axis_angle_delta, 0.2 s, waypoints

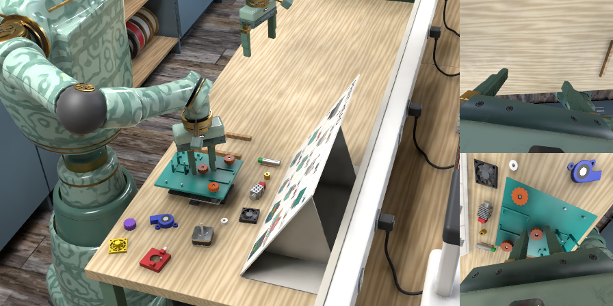R 440 -151 74, 0 0 -100, -83 -56 -1, 34. L 432 317 151, 1 0 -100, -29 -96 0, 110. Base. Camera 973 -1252 1055, -31 73 -61, 94 34 -6

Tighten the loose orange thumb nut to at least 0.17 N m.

right position: 0.1 0.0 0.0; rotation: 0.00 0.00 1.00 27.0
left position: 0.0 0.0 0.0
base: 0.0 0.0 0.0
